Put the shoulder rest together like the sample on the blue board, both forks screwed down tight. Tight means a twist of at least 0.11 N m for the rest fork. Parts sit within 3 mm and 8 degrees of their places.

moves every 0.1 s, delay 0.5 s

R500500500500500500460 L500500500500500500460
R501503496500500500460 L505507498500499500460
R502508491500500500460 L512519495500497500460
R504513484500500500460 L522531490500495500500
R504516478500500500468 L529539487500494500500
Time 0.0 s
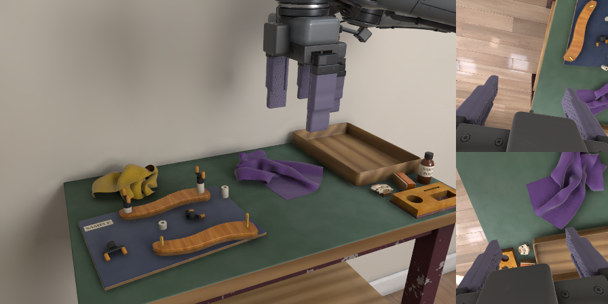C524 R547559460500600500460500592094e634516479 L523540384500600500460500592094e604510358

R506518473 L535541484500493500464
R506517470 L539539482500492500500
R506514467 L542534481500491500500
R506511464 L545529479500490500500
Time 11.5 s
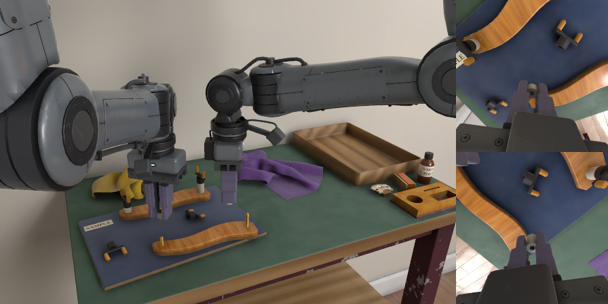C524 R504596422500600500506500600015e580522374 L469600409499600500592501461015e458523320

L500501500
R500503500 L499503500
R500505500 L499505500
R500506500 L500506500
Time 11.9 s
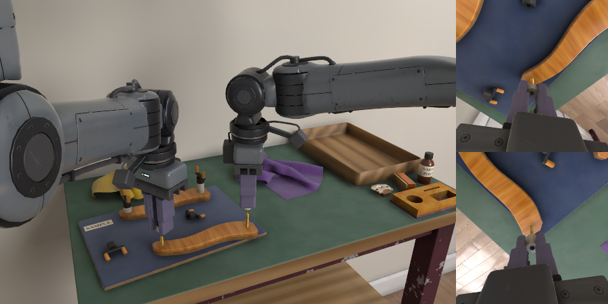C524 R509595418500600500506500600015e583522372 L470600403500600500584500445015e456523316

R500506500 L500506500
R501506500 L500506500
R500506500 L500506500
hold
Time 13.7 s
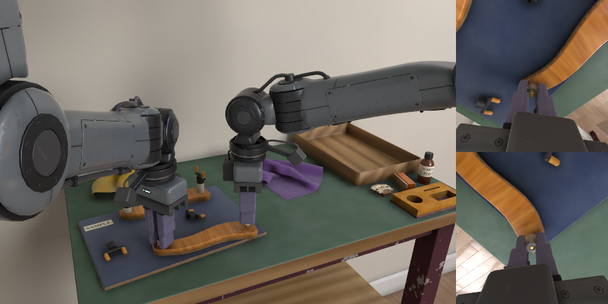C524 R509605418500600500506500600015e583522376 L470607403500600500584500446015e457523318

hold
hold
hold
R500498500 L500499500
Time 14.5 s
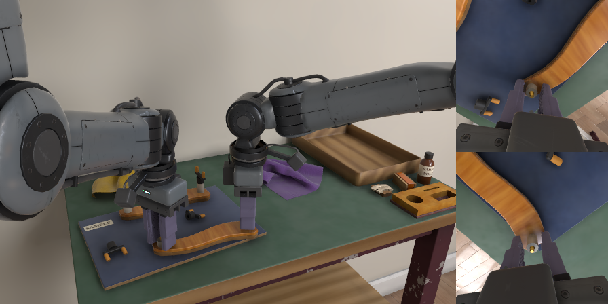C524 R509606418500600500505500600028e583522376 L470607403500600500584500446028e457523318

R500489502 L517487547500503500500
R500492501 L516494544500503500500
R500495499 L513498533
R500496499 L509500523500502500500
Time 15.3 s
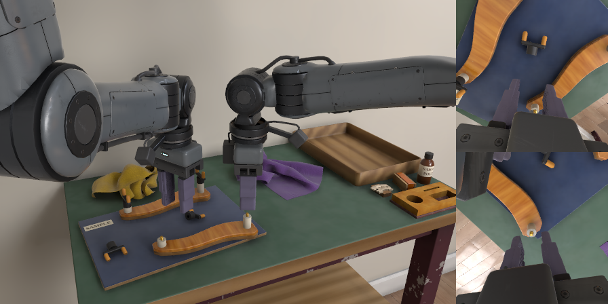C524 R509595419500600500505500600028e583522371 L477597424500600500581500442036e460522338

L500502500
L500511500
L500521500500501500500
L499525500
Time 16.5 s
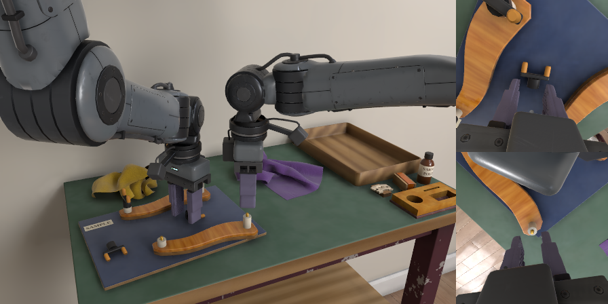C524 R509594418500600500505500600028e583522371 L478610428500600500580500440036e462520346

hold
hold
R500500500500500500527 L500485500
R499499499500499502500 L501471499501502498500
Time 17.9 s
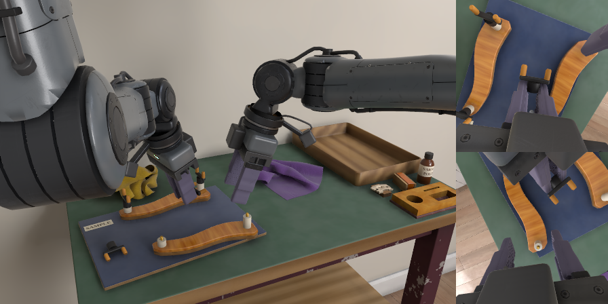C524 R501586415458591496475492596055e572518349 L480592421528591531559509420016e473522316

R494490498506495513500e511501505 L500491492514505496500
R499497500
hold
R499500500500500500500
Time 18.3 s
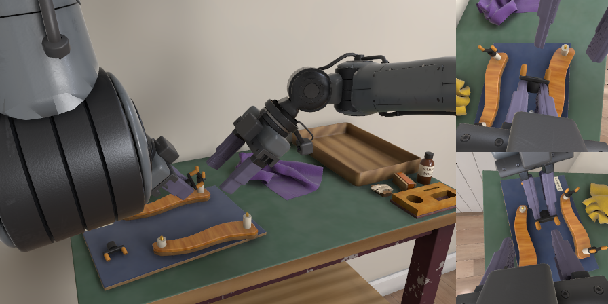C524 R493576411424565493460463584055e576518350 L480584413550565557543538418016e473520306

R498501500
R493504499500500501500
R488507499
R485509498
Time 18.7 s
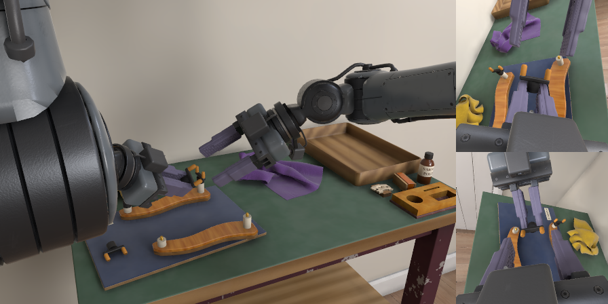C524 R491572410415552492462450578055e579518351 L480581410557552563539550423016e471520303

R485509499
R489507499
R492504499500500500478
hold
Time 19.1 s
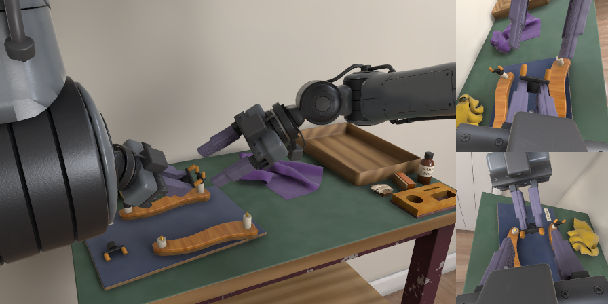C524 R489573410415552492462450578055e577518351 L480581410557552563539550423016e471520304

hold
hold
hold
hold
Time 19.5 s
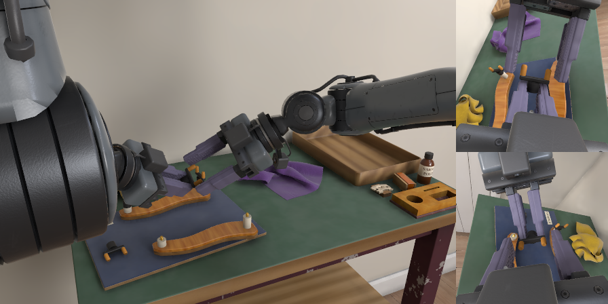C524 R483577409415552491462450578055e574519352 L480581410557552563539550423016e471520303

L500500500500500500512
hold
R500501500500500500490
hold
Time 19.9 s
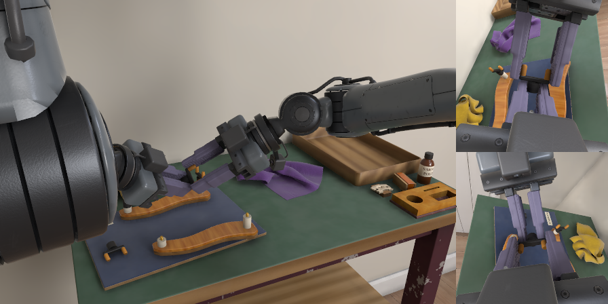C524 R483577409415552492462450578039e574519352 L480581410557552563539550423016e471520303

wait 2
R501499500 L498499498
R506496501 L491492490
R511493501 L482488483500502503508
R509492500 L474497485498509516500
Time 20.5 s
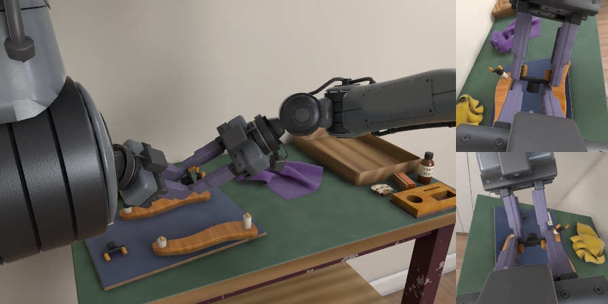C524 R483577409415552492462450578039e574519352 L480581410557552563539550423028e471520304

R504494500 L469510492497516529500
R500495501 L468517498496521534500
R500495500 L471521500494524534500
R500495500 L472522502492526533500e466504522
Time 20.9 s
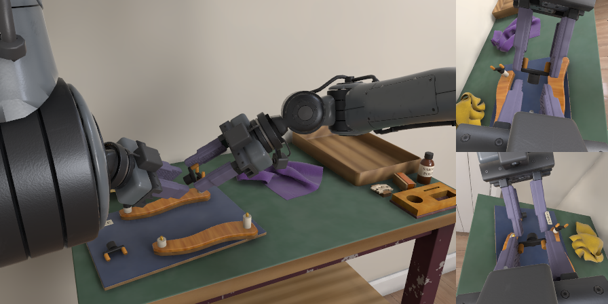C524 R486576410415552492462450578039e576519352 L476578406557554563538551422036e469519300

R500495500 L472521502490527531500e467503529
R499496500 L472521502487529528500e466502537
R499496500 L472520501486530525500e469500543
R499496500 L475517502486528521500e478498543
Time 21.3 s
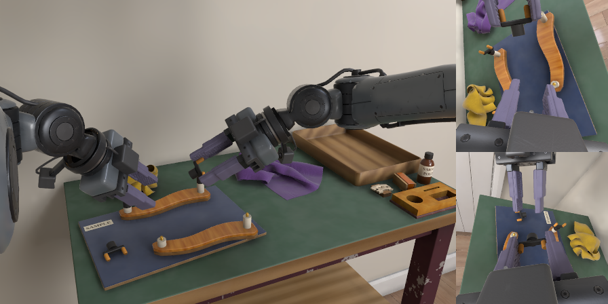C524 R486573410415552492462450578039e577518351 L463584404540581543487551415036e454520301

R500497500 L481514502487523516500
R500498500 L489508501492513509500
hold
L501500499499500500500
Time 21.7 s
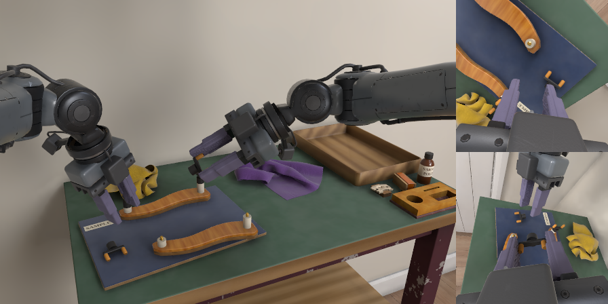C524 R486571410415552492462450578039e577518351 L451594405514598514435520427036e439521317

L501500500
hold
L500502500
L501511500
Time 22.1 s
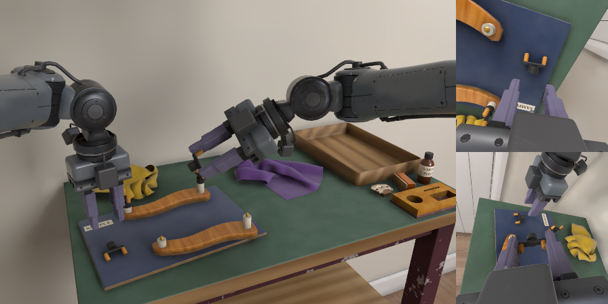C524 R486570410415552492462450578039e577518351 L445598405499600500418500442036e435520327

L500520501
L499524500
L499525500
L500520500
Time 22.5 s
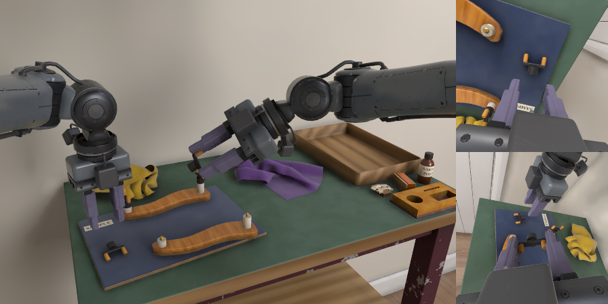C524 R486570410415552492462450578039e577518351 L445598405500600500419500442036e436520327

L500512500501500500474
L500505500
hold
hold
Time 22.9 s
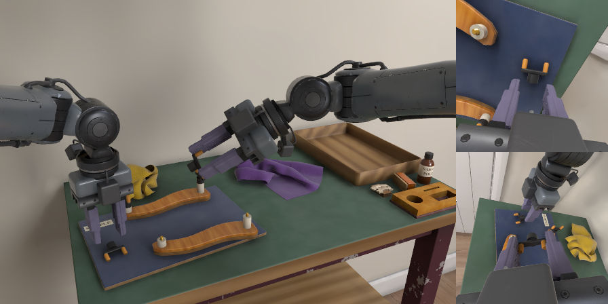C524 R486570410415552492462450578039e577518351 L445608406500600499419500442036e431519330

hold
hold
hold
hold
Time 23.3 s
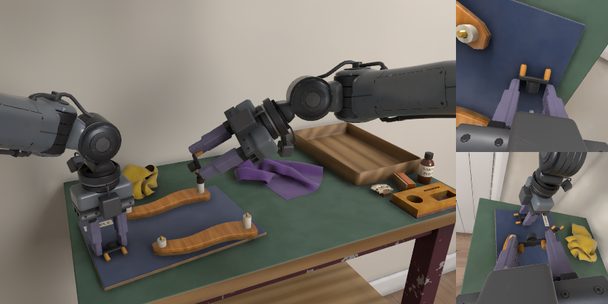C524 R486570410415552492462450578039e577518351 L445611406500600500419500442036e430518330

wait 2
L501483500500499500500
R498502499500501498500 L503467497500495500500
R492513497500502488500e487499493 L509465484499477500500e533510471
R485524495499503477500 L516470469499457499500
R483527494498504472500 L519475460499447500500
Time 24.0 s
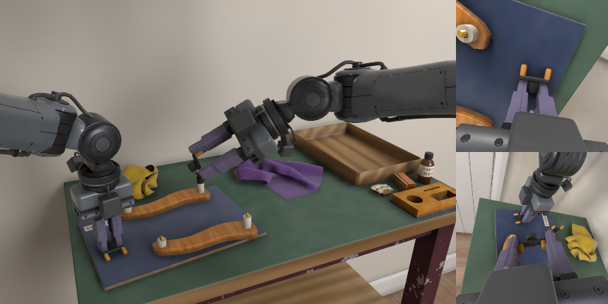C524 R486570410415552492462450578039e577518351 L445611406500600500419500442016e430518330

R483526494498505470500 L518479460499444501500
R483526494499505470500e501508523 L519481461500444501500
R484526493499505471500e506514547 L519482460500444500500
R486526493500506471500e495514560 L520483461500445500500
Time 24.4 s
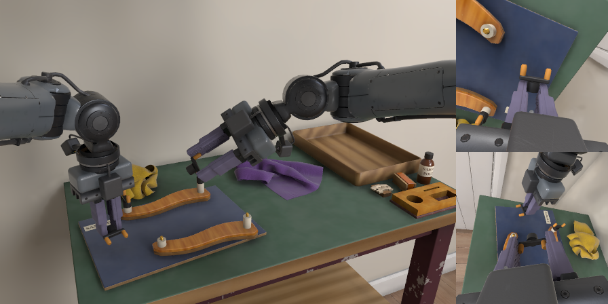C524 R484574409422562493458455579039e572518349 L448599401501600501435501424016e443522318

R487524494501506472500 L520485463500447500500
R488520495501505476500 L516487468500454500500
R491514497501504481500 L512490475500465499500
R495507499501502489500 L508495486500480499500
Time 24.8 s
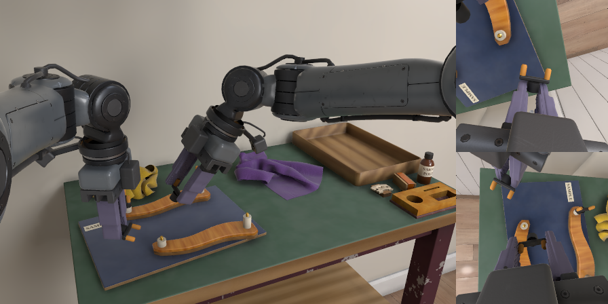C524 R475586406455589495448479583039e570521359 L456589384500600501514501401016e456519295

hold
hold
R500500500 L500501500499500500500
hold
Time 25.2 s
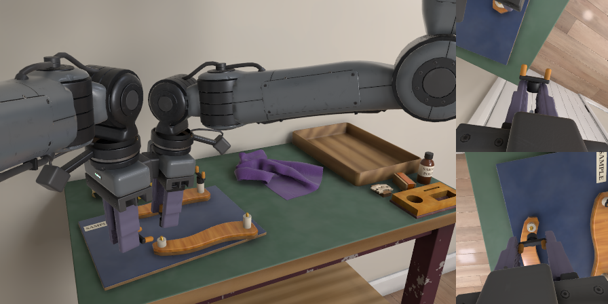C524 R470596404493600498451498587039e557523379 L464583369500600501577501436016e451511280

hold
R500502500
R500505500
R500506500
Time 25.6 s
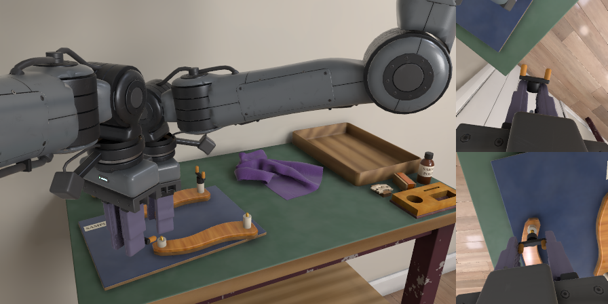C524 R470597403499600499452500587039e556523381 L466582367500600500584500446016e451511279

R500505500
R500505500
R500505500
hold
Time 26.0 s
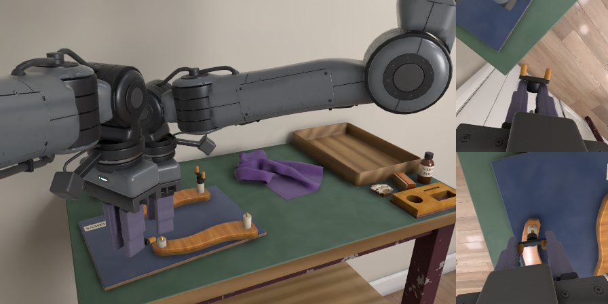C524 R470598403499600499451500587039e555523381 L465582367500600500584500446016e451511279

hold
R500500500501500500500
hold
hold
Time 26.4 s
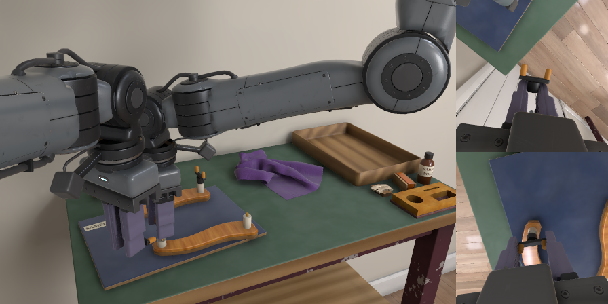C524 R470600403499600499451500587039e555523381 L465582367500600500584500446016e451511279

R500500500500500500516
hold
hold
hold
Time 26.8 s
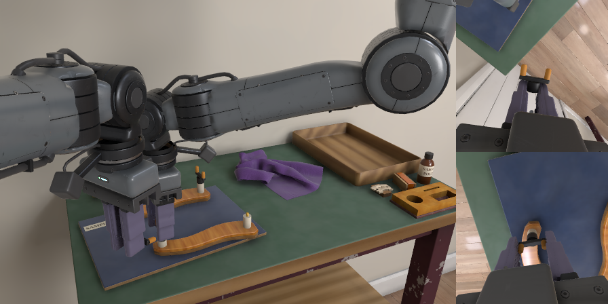C524 R470601403498600500451500587039e555523381 L465582367500600500584500446016e451511279

hold
hold
hold
hold
Re501499507
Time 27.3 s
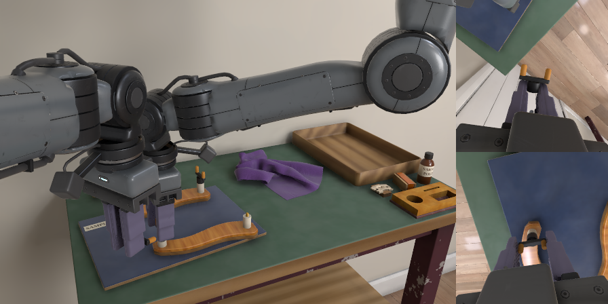C524 R470601403498600500451499587054e555523381 L465582367500600500584500446016e451511279

Re501499512
R500500501e501500512
Re499500510
R501491500 L501499501501501500500
R502477501499500502500 L501500503502502499500
R505472501499498509500 L504501513506506495500
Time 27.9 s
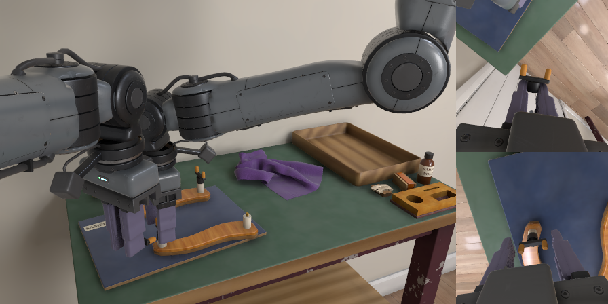C524 R469601403498600500452499587055e556522384 L465582366500600500584500446016e451511279

R512474503499496518500 L510501528514513489500
R519477505498495524500e548501472 L515501538520518486500e570503516
R521480507499494527500e547497469 L515501540524520486500e552506528
R519481508500494528500 L513500542526521487500e522510530
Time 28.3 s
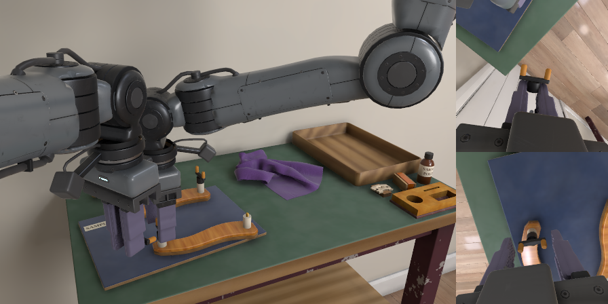C524 R470598404498600500452499587055e557523385 L466582367500600501583500445016e451511279

R520481506501494529500 L515499541527520488500e498512525
R521481507501495529500 L515498541529518489500e484512520
R521481507501495529500 L514497541531517491500e480511519
R520482506502496527500 L512496538529515493500e481510520
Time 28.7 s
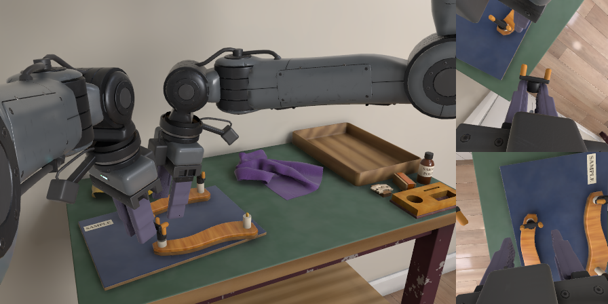C524 R476586405470595496448487585055e576523374 L470583380519596522570502429016e476512286

R518485505502497523500 L510497532525511495500e484509520
R513490504501498517500 L506498522518507496500e489506516
L502499510509503498500
R501499501
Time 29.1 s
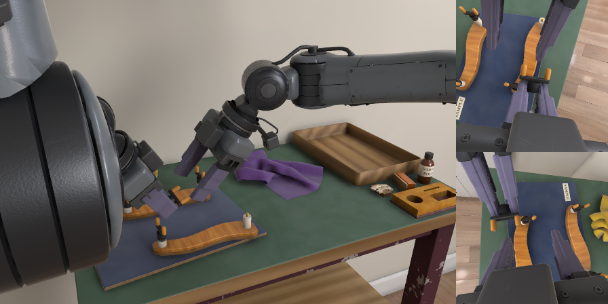C524 R484578408433574493452464580055e594518366 L477582398545574549549526417016e472518296

hold
hold
hold
R493504499
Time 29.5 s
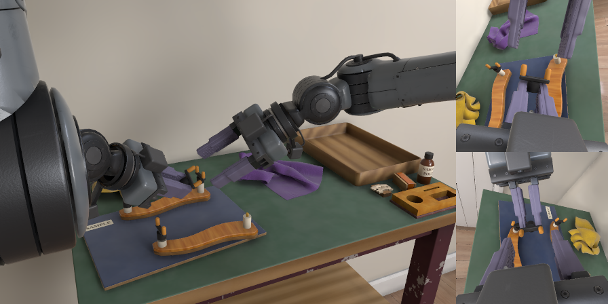C524 R491572410415552492461449577055e601515366 L480581411558552563540550423016e467520303

R487508498501501499500
R484509499
R485509499
R488507500
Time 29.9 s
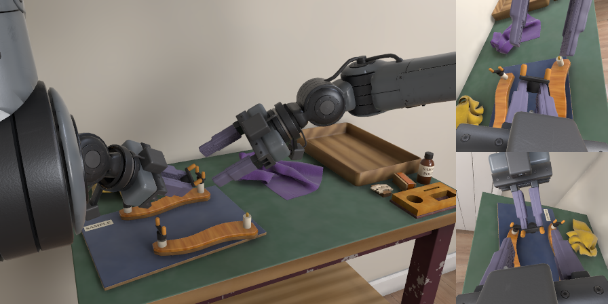C524 R491572410415552492462449577055e601515366 L480581411558552563539550423016e467520302

R492505499500500500478
hold
hold
hold
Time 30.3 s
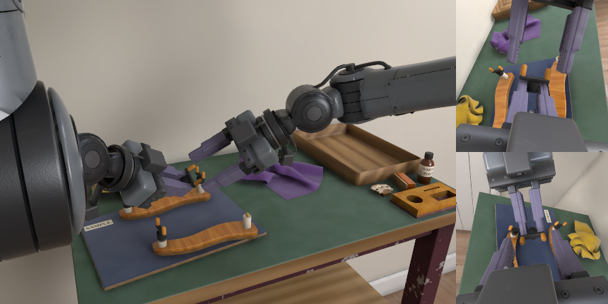C524 R485576410415552493462449577055e596517366 L480581410558552563539550423016e467520302

hold
hold
L500500500500500500512
R500500500500500500490
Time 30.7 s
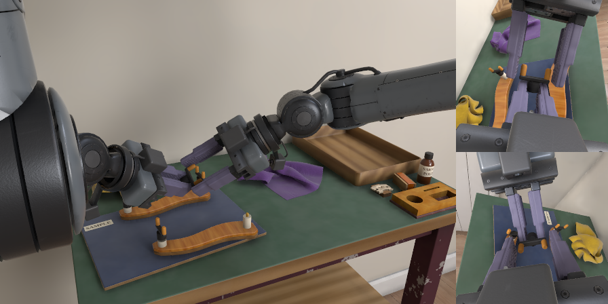C524 R483577409415552493462449577040e594518366 L480581410558552563539550423016e467520302

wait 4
R501499500 L499499499
R506496500 L492493491
R512494501499500499500 L486488484497498499527
R514498502499501495500 L487493486485490493500
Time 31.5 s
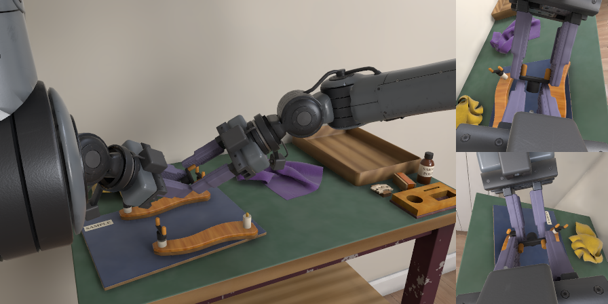C524 R483577409415552493462449577039e594518366 L480581410558552563539550423028e467520302

R516503504499501489500 L493501494473480486500
R515506505499501487500 L496506499467474483500e520500509
R512508505499502486500 L497508500466471482500e523500514
R510510504499502486500 L496508500467468484500e525499514
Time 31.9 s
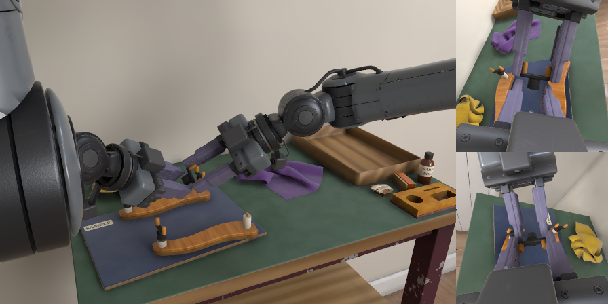C524 R485576410415552493462449577039e597517366 L478579408558552563540549423035e466519299

R510510504499502486500 L497508499468467485500e526498514
R511509504500502486500 L498508499469465486500e517498509
R510509504500502486500 L498508500470463488500e506499503
R509510503499502486500 L497508498471462490500e503499500
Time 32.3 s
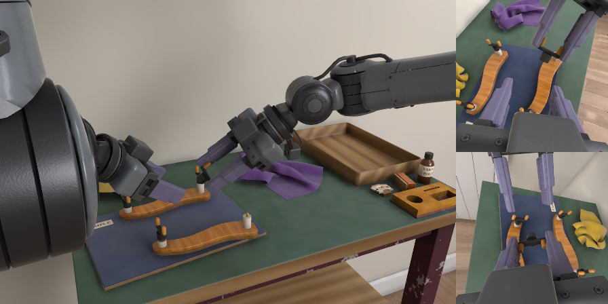C524 R491577411424565493456457579039e599516367 L475579405551565556570506429055e473519302

R509510504499502486500 L497508498473461491500e506499501
R510509505500503486500 L497507500475459492500e503499499
R510509504500503486500 L497507500476458494500e500499498
R509509503500503486500 L497507499478457496500
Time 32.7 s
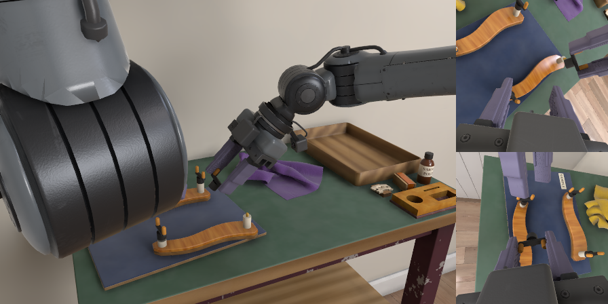C524 R496582413440580495451468581039e597517370 L473583405541579545591464481055e481518306

R509509503500502486500 L497507499479457498500
R510509504500502486500 L497507498481456500500
R509509504501503486500 L496507499483454502500
R509509504501503486500 L496507499484454503500
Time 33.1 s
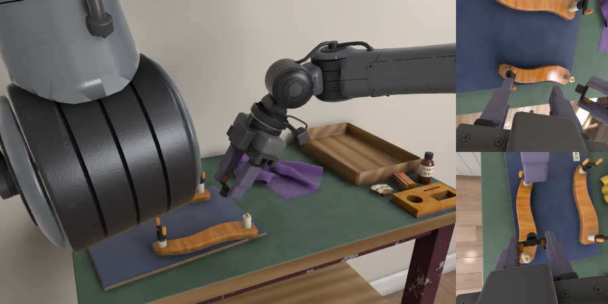C524 R500586415458591497448479583039e593519373 L472586404529590531575458551055e482518306

R509509504501503487500 L496507499486455504500
R508507504501502488500 L497506500489459506500
R507505502501502490500 L497504499492467506500
R504503501 L498502499496481503500
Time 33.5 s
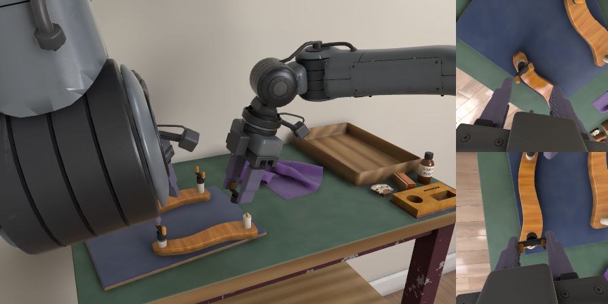C524 R504590417478597498448490585039e588521376 L471590404515597517523480595055e473520307

hold
hold
hold
hold
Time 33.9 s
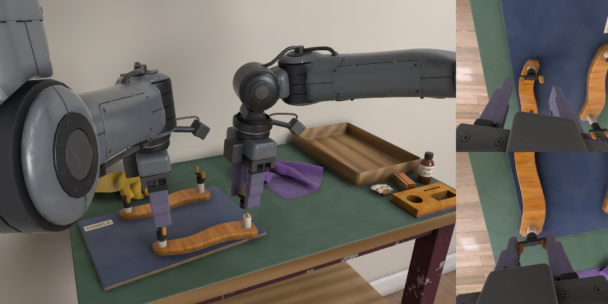C524 R508594418497600500450498587039e583522379 L470592403502600503460498592055e461523315

hold
R500503501 L500506501
R500506501500501502500 L501512502499500500500
R501507501 L501515501
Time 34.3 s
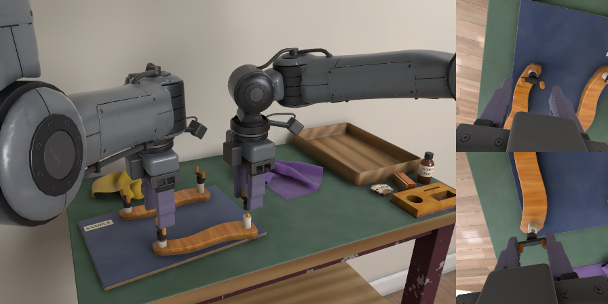C524 R509594418499600501451499587039e583522379 L470593403500600500451500587055e460523316

R501506500 L500514501
R499505500 L500511499e502500500
R499505499 L500507500
L499504500
R501501500
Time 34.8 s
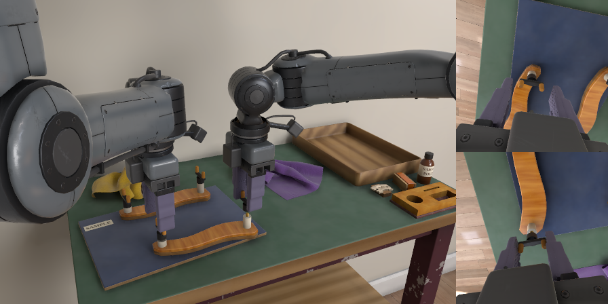C524 R509596418498600500452499588039e585521381 L470596404500600500451500587055e463523318

hold
hold
L500500500500500500478
hold
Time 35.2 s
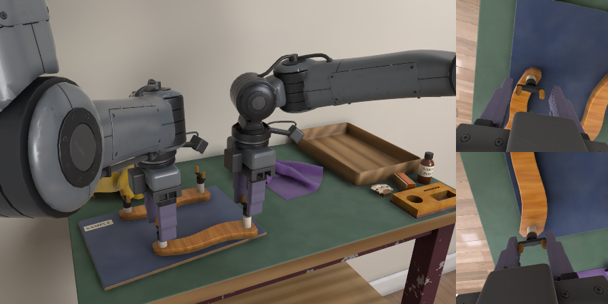C524 R509598418497600501452498588039e586521383 L470601404500600500451500587055e464523318

hold
hold
hold
hold
hold
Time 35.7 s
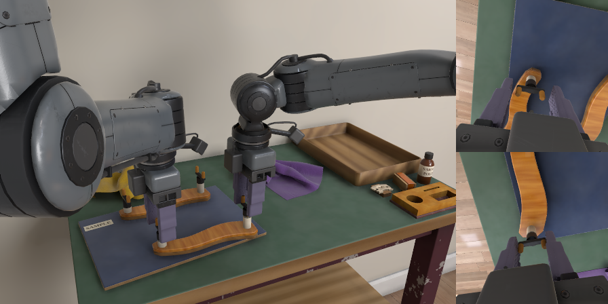C524 R509598419497600501452498588039e586521383 L470601404500600500451500587055e464523318

R500501500e501500508
Re501499517 L500500500500500500490
Re501498521
Re501497524
R500501500500501500500e501496524 L500500500500502500500
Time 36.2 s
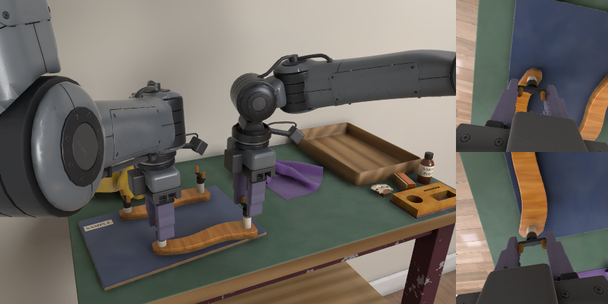C524 R509598419497600501452498588039e586521383 L470601404500600500451500587039e464523318

R500501500500515500500e501499507 L500500500500519500500
R500501500500534500500 L500501500500541500500
R500502498500544500500 L500501499500552500500
R500502498500546500500 L500501499500554500500
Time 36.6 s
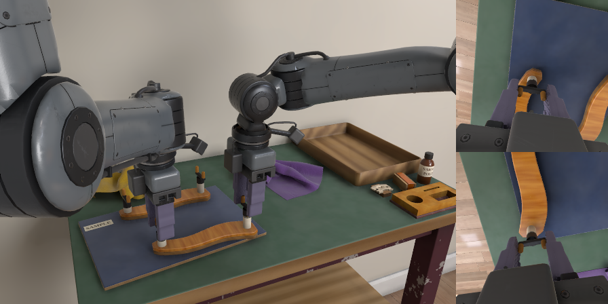C524 R509598418497600501452498588039e586520391 L470601404500600500451501587039e464523318

R500502499500546500500 L500501499500554500500
R500502499499546500500 L500501499500554500500
R500502499499546500500 L500501499500554500500
R500502499500546500500 L500501500500554500500
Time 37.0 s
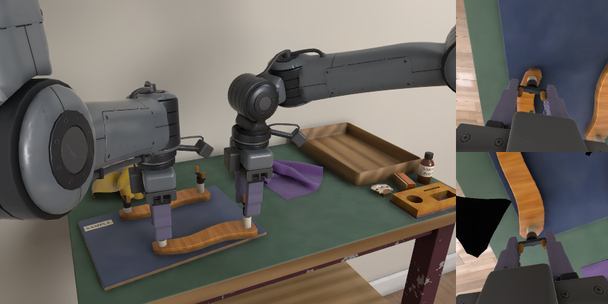C524 R509598419498600502483498599039e587521388 L470601404500600500490500600039e460523317

R499502499500546500500 L500501500500554500500
R499502499499546500500 L500501500500554500500
R499502499500546500500 L500501500500553500500e483499513
R499502499500546500500 L500501500500553500500
